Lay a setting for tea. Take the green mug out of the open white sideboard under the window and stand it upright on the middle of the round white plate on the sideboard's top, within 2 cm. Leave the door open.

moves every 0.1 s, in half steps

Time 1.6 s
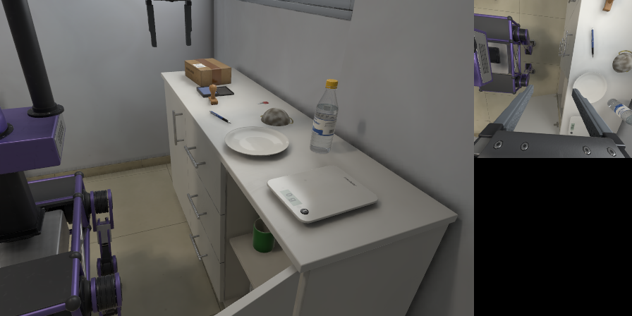C530 R457541470500600500593500537080e383464425

R500500500500500500492
R502512493500496500500
R506532485497488500488
R510554474496480498500
R514572466496474498492
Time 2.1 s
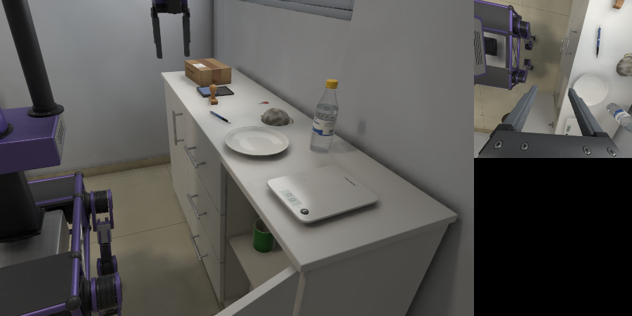C530 R459550466501600498588500547057e384465425

R518584458496470498500
R520588457498468497492
R517592454496466495500
R517592454496466495492
R518592455496466495500
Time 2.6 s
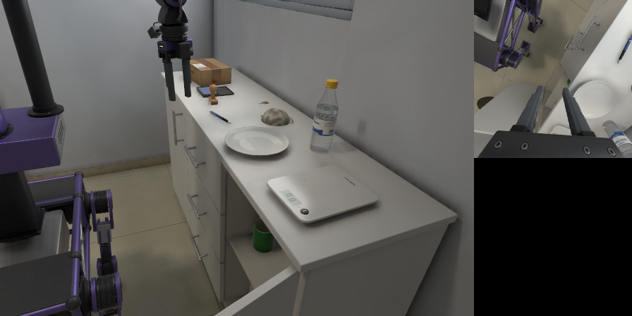C530 R464575454505600496569500572040e392468421

R520592454495468494500
R520594457495468494500
R521594458495466494500
R524592459495466491500
R524592459494468489500
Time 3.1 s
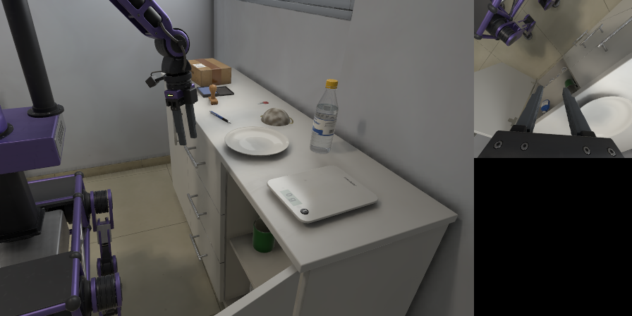C530 R470601442513599494543500590040e404476418

R526594462496468488500
R529594465497468487500
R534592469495468484500
R538592473495468481500
R540588479497470480500
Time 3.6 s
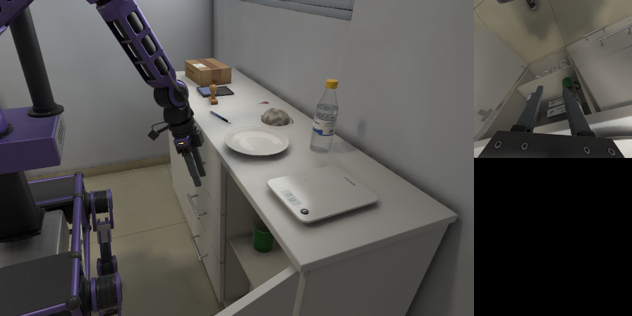C530 R479627433528596497514499599040e417489421

R542586482497474477500
R545582493498476474500
R551574501499476473500
R558566503501476469500
R562564508501478466500
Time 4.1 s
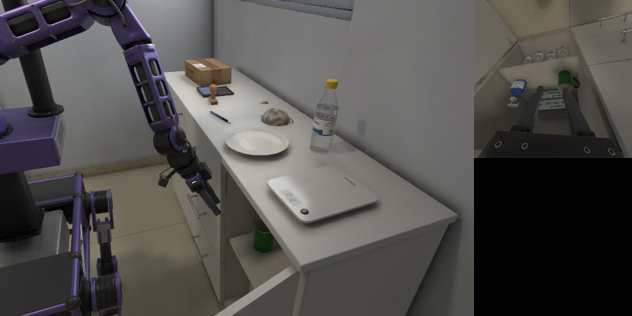C530 R492649432550586506490499599040e425514452

R564562514503482468500
R564560516504484466500
R567558521506484465500e509626518
R572558527509484465500
R575550531509488470500e504612489
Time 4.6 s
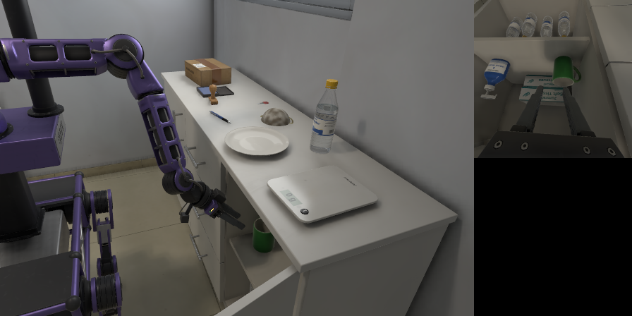C530 R510665437571567520474499597040e428547459

R573542529508492474500
R561530526505494481500
R546518517504498489500
R530506509
R514502505
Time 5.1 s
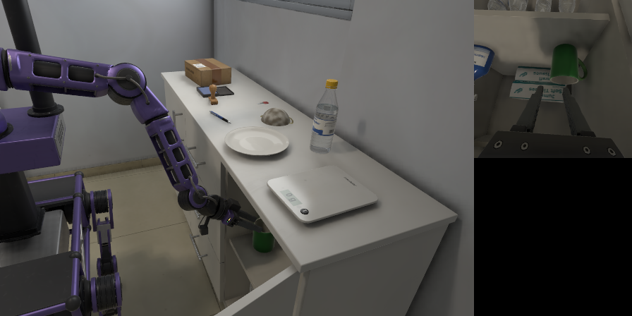C530 R523671442578558525470500595040e429564454

hold
hold
R515508503
R533518507
R543530510
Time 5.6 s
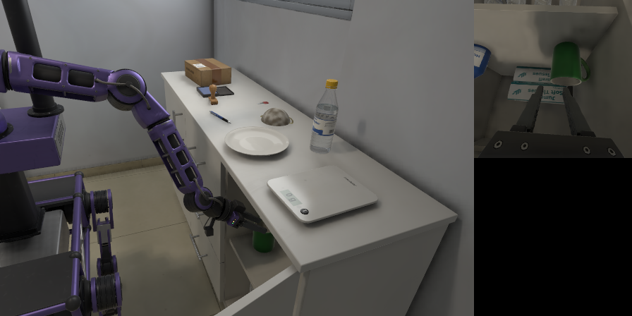C530 R527674443578558524470500595040e429567451

R544536511
R539542510
R529540508
R518532506
R511522504
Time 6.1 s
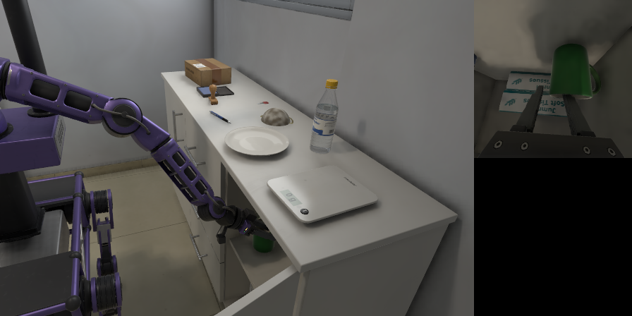C530 R536684446578558524470499595040e427582440

hold
hold
R500500500
R500500500499500498460
R500500500
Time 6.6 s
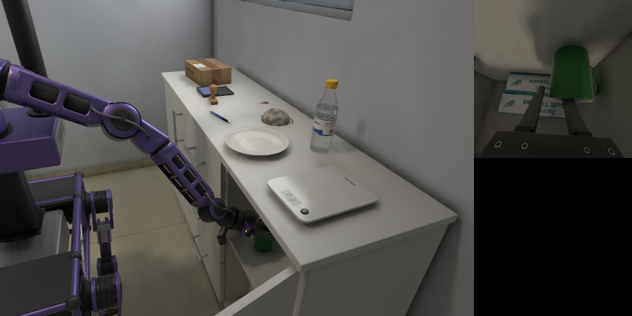C530 R536685446578558524470500596027e427584439

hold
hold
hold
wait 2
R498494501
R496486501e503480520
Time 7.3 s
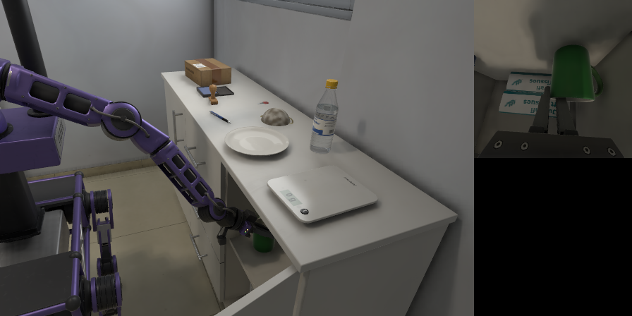C530 R536685445578558524471500596010e427584439

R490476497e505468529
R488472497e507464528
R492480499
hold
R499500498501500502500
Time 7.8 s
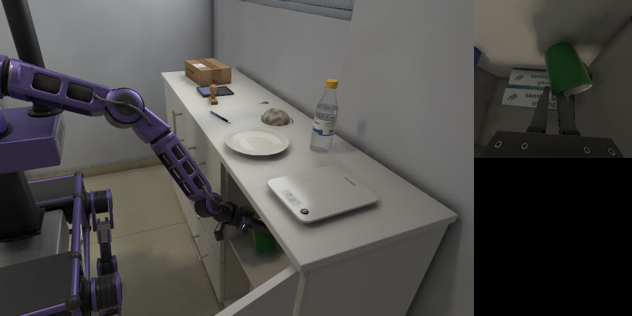C530 R534680445578558524470500596014e428577445

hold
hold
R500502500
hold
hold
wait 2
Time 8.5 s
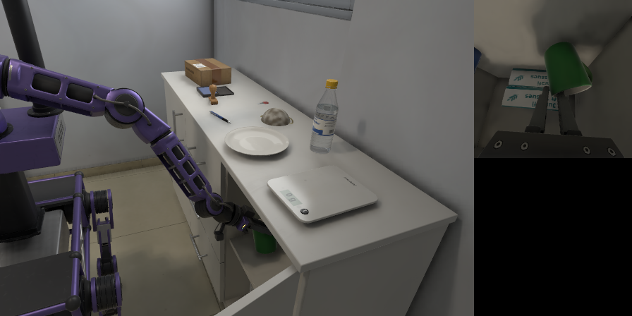C530 R534680445578558524470500596013e428577444

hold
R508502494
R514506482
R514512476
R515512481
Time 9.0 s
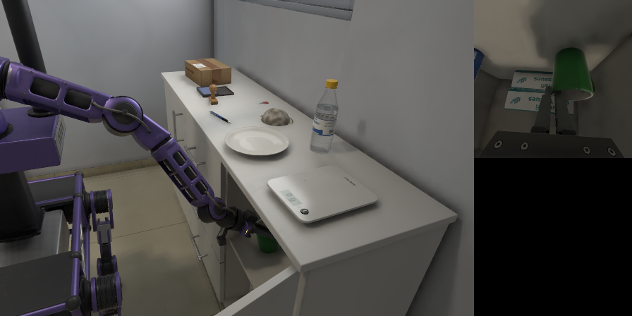C530 R536682441578558524470500595007e428581440

R512514480
R509514483499500498525
R505512491
hold
R499504498
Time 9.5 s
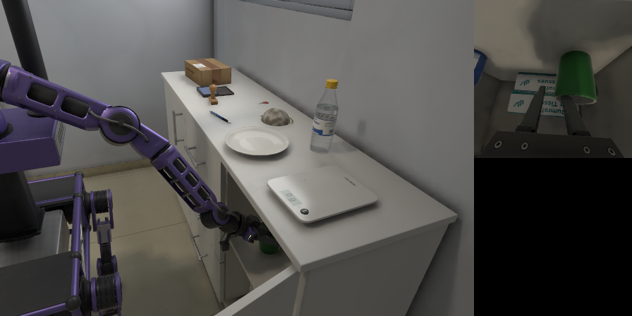C530 R538684439578558524470500595032e428585434

hold
hold
R506502508500506500500
R511502517500512500500
R513504520500512500500
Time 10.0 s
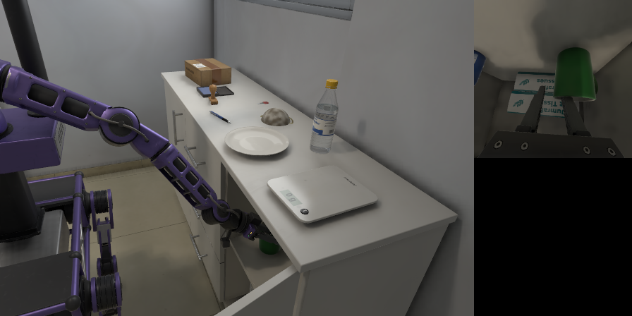C530 R540684441579558520476500597032e427586435

R509508515500512500500
R507504509
hold
hold
hold
hold
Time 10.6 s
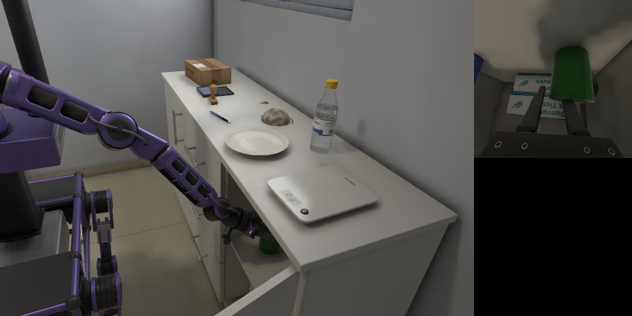C530 R541685443580558517480500598032e425589435

R500498500500500500468
hold
hold
hold
hold
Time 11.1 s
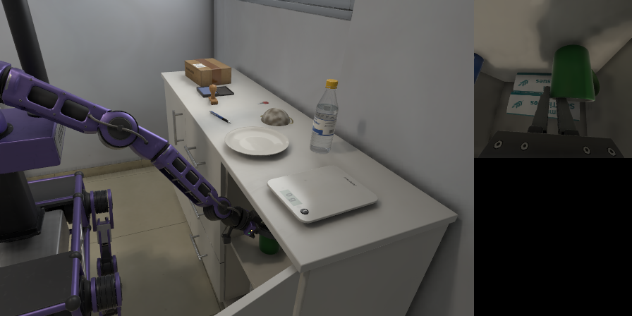C530 R541685443580558517479499598012e425589435

R499494498
R496486498
R493476501
R489472499
R490480497
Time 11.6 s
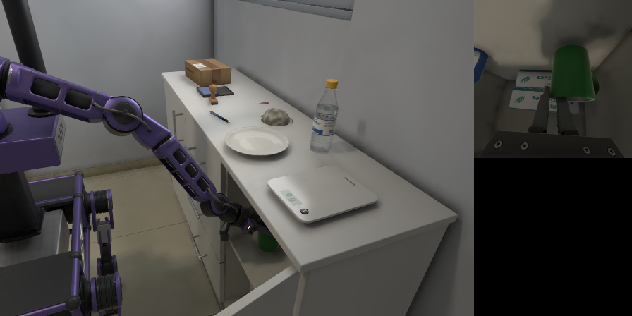C530 R539681442580558517480500598012e428581441

hold
hold
hold
R479494493
R458488485e502462539
R440474476502498499500e501448547
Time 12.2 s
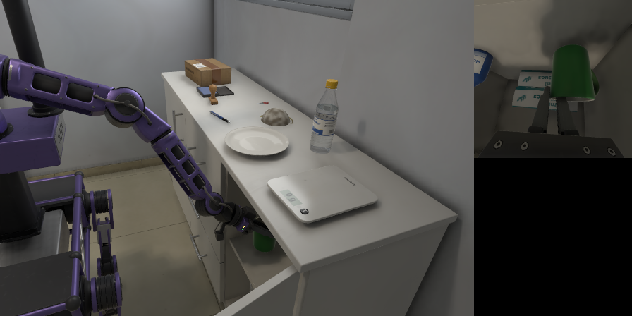C530 R534679440580558517479500598012e428576446

R429460467501496502500e504436545
R425446462501494502500
R425438459501492502500
R430432459501492502500
R433426463501492502500e501430514
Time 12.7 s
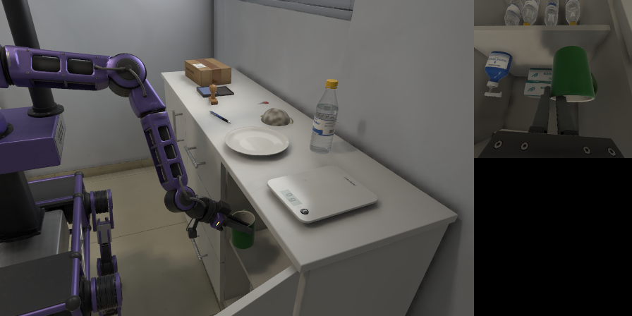C530 R513665430578559522474499596011e430556454

R437420468500492500500e498432514
R439418471500492500500
R443414473501492502500e495430506
R447408481501492502500
R449406487501492502500
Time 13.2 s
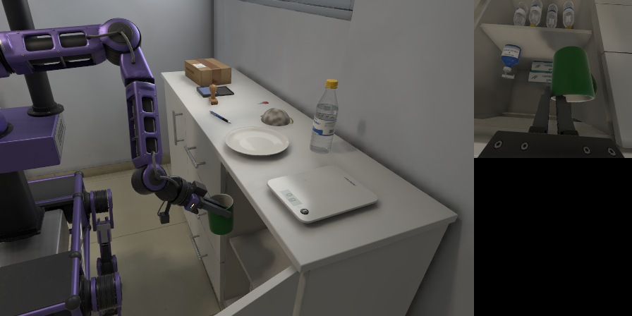C530 R497641423575560528466499594010e428536457

R453406491501492502500e481422508
R458400498503492500500e475420510
R464398505502492499500e468414507
R475396510500494500500e459408506
R481396518501492502500e452406507
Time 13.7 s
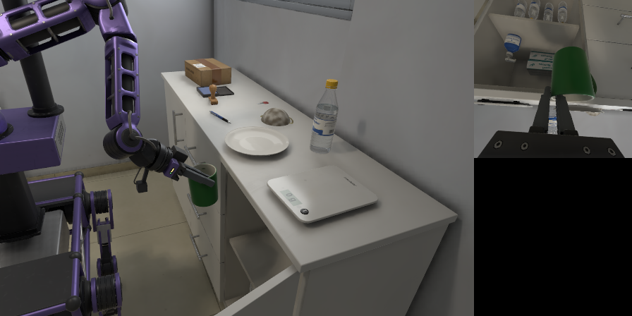C530 R486615423572561533460498592010e420513460

R492394526501492502500e444404500
R506396533501494502500e438394482
R522404544500496500500e435392465
R537414550500496500500e439412464
R551432559503496500500e457442470
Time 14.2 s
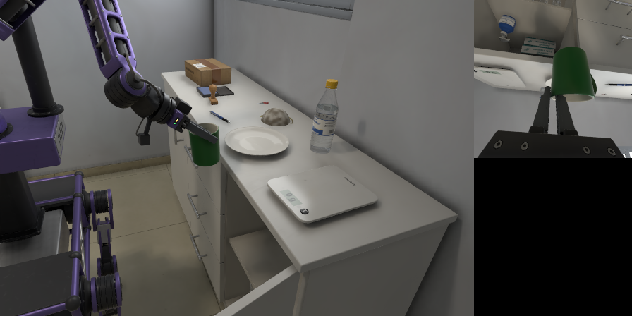C530 R489589434570562537455498589010e404486455

R565446564e476468478
R576466565
R580482564
R583496564e524534522
R584504562e531544524
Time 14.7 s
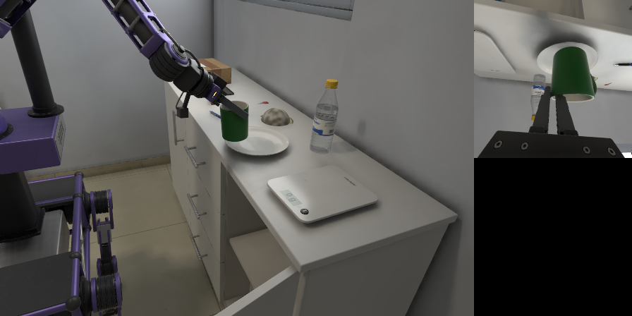C530 R509581451569562538454497589010e404486455

R576512558500502500500e533546520
R567514544e531544514
R553514535
R536514523
R516508511
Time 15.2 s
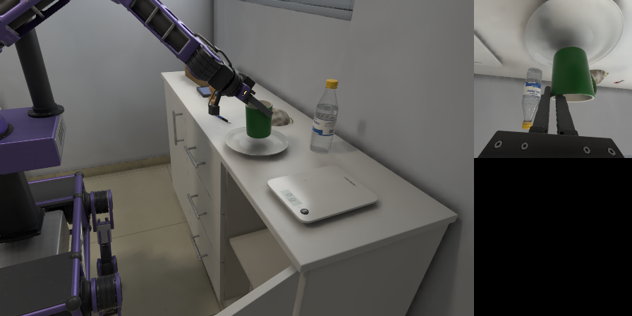C530 R526584463569562537455497589010e411497458

hold
hold
R500498500
R500500500
R496512495499498506500
R494524492497498510500
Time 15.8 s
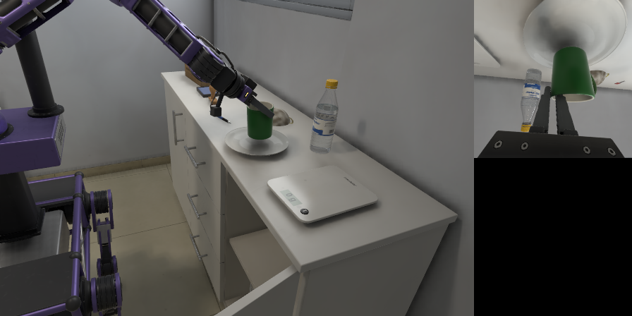C530 R526586463568563537454497589010e412498458

R494526492496498508500
R495524496496498505500
R498520497
R499514498
hold
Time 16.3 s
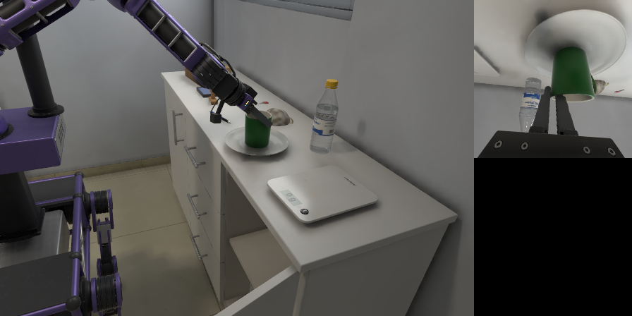C530 R526592462565567536453497588010e414500457

hold
hold
R498504501498500501530
hold
hold
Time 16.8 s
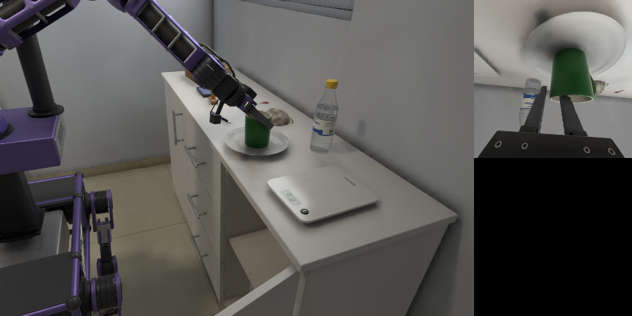C530 R525593462565567536453497588033e414501458

hold
hold
hold
R496490498
R489476493e488482501
R475458484e476464498
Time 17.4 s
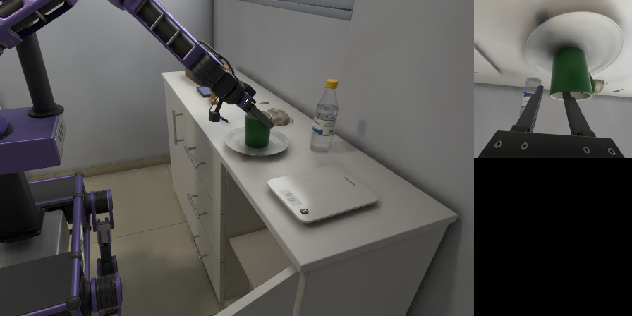C530 R524590461565567536453497588040e413499458

R459446476e463448491
R445440472e453438486
R439446467e450438481
R440456466e454446480
R453472473
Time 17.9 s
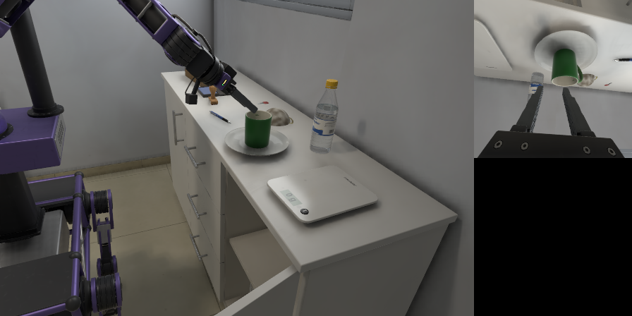C530 R510576453565567536454497589040e401483454

R469484483
R487494493
hold
R500500500
hold
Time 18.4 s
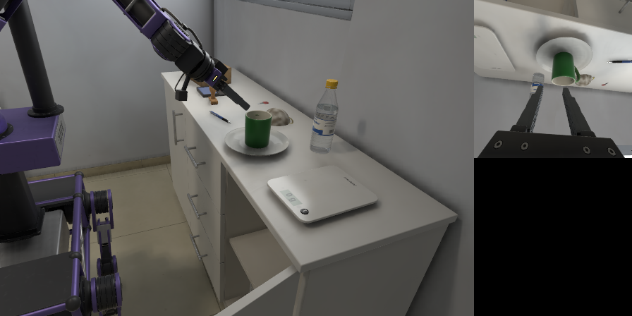C530 R506574451565567536453497588040e398480452

hold
hold
hold
hold
hold
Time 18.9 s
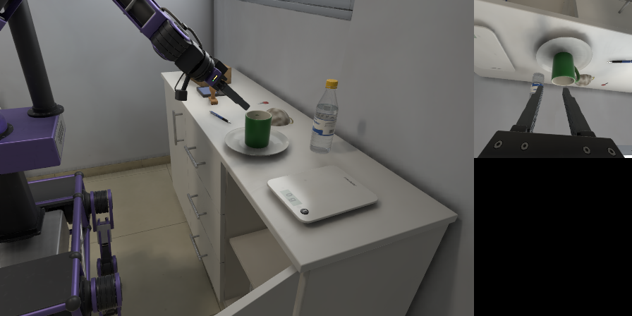C530 R506574451565567536453497588040e398480452

done
